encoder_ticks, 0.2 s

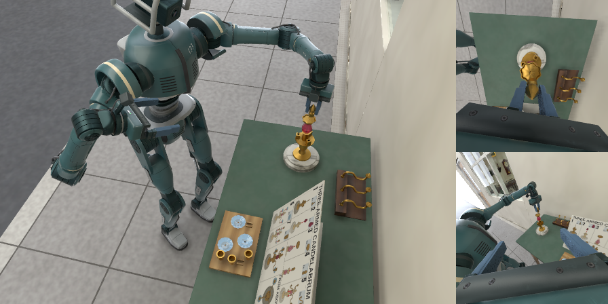R joints 54 62 -1 105 -48 90 -21, 369 -258 566, 17 91 -37, 98 -21 -7, 110. L joints 83 47 -70 85 -96 105 145, 521 292 304, 0 0 -100, 94 34 0, 25. Torso joints 484. Base. Camera 1006 -660 1254, -46 47 -76, 73 69 -2
2660,2758,2038,3246,1504,3076,1804,110,2994,2588,1252,3009,955,3238,3703,25,484,0,0,2048

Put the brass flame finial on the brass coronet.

2659,2758,2038,3246,1504,3075,1804,110,2991,2594,1253,3017,955,3236,3703,16,484,0,0,2048
